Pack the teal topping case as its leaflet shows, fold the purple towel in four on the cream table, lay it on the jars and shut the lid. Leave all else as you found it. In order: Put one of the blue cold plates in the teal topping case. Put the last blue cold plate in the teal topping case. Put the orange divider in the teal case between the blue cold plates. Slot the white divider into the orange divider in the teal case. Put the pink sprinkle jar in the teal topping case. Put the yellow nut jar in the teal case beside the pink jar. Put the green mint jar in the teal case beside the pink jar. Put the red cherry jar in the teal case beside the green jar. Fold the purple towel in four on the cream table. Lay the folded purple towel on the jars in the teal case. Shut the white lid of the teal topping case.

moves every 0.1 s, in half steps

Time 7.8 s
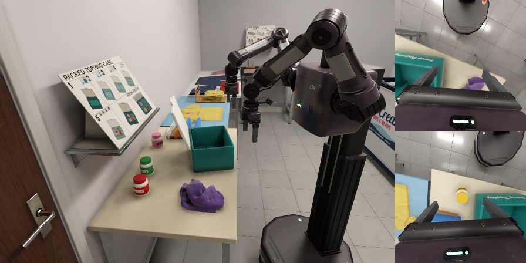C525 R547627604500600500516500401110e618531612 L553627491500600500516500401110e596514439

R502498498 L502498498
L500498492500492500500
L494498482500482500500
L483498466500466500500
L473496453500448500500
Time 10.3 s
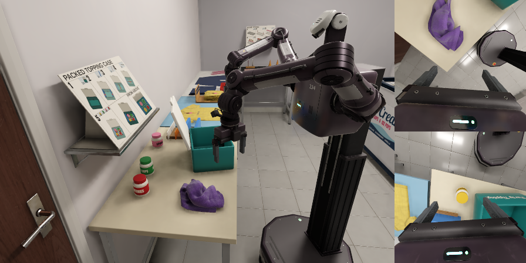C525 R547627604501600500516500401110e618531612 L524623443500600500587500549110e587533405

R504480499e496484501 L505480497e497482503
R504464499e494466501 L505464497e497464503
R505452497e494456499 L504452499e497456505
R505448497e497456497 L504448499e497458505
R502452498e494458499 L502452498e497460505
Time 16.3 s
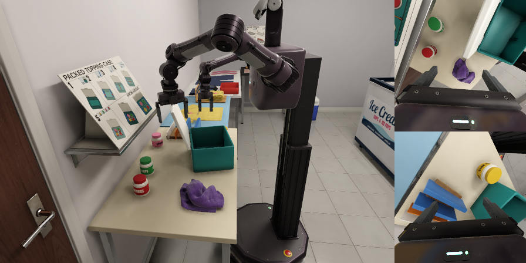C525 R506645625498595469565478428110e578556663 L467604496500600500594500535110e524513449

R476518460509460508500
R474510468510460508500e440506493 Le497502503
R476506477513460507500e440494493
R472502486517456508500e437484490
R475500495517460506500e441482487
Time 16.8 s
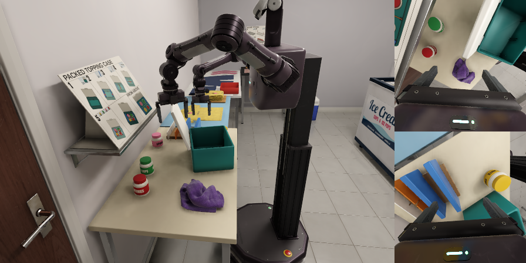C525 R498648619502598480589489455110e563557661 L467604496500600500594500535110e524513449

R479496502517468506500e453480488 Le495504505
R480492506517472506500e460478487
R483490511515476505500e464476486
R485490513514478503500e470478489
R487490514514482503500e472482488
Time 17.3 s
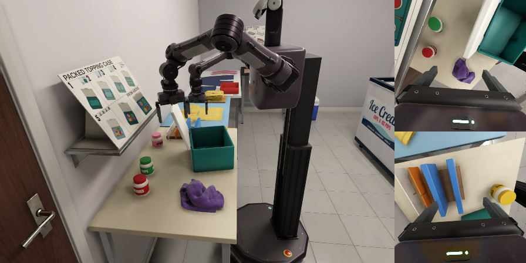C525 R493646622501600494597498478110e554551658 L467604496500600500594500535110e524513449

R489490512512486503500e476484489
R494490509508490502500e485484493
R497494505506494501500
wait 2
R502498498
hold
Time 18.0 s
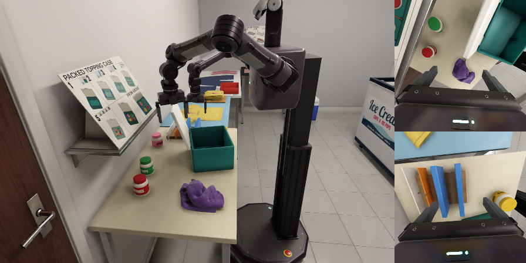C525 R491645624500600500599500484110e551548657 L467604496500600500594500535110e524513449

hold
hold
hold
R505496497
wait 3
R502506498500500500460
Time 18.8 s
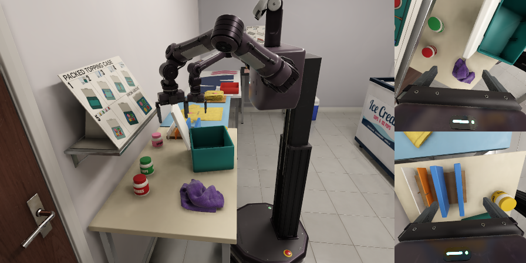C525 R491645624500600500599500484110e552548657 L467604496500600500594500535110e524513449

R502516498500500500460
R502530498500500500460
R503538497e483518494
R503532497500500500460e488522497
R502520498500500500460e492516498
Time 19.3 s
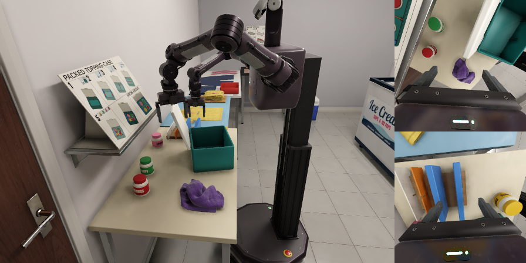C525 R491653624501600500599499484080e550552657 L467604496500600500594500535110e524513449

R502508498500500502460e495512497
Re498504500
R502498498
hold
hold
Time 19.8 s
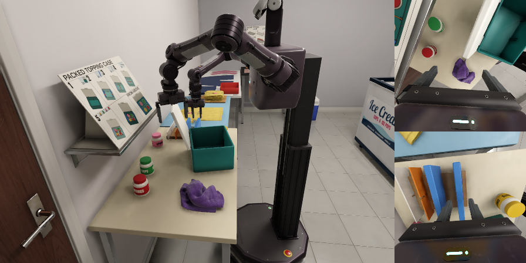C525 R491654624500600499599500484040e550553657 L467604496500600500594500535110e524513449

hold
R502508498
R501520496502500498500
R501532496
R500540498
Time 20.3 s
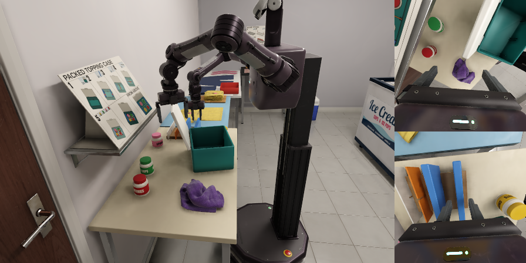C525 R491659624501600500599499484040e547554656 L467604496500600500594500535110e524513449

R502536498
R502524498
R502510498
R502502498
hold
